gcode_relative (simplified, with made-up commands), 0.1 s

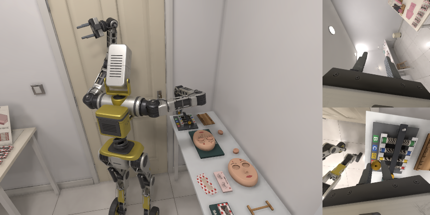R 422 -306 119, 0 0 -100, 70 -71 0, 26. L 128 241 785, -81 57 -15, -6 -33 -94, 50. Base. Camera -905 -565 960, 82 26 -51, 28 -96 -3

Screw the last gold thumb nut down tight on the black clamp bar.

T1 G91 G1 X13.3 Y-2.2 Z-0.9 A0.0 B0.1 C4.0 S18.0
